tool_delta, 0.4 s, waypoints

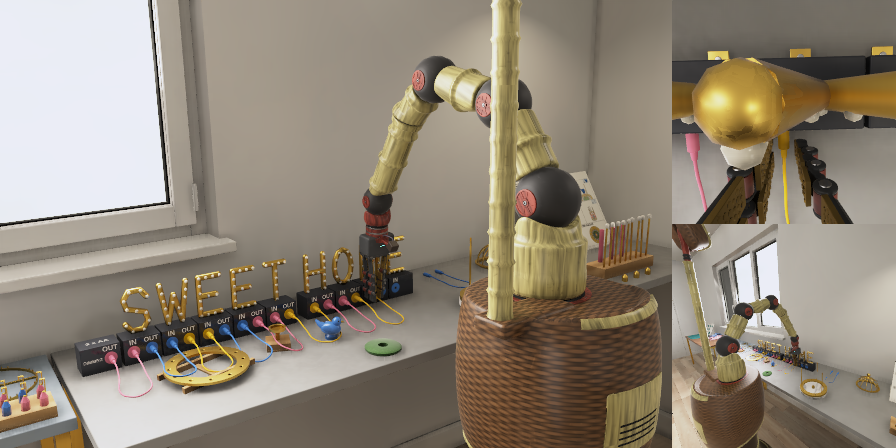R 95 626 1817, -4 100 7, 84 -1 55, 22. Base. Camera 671, -1 22 97, 100 3 0

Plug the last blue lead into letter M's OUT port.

R446500425 B500498500
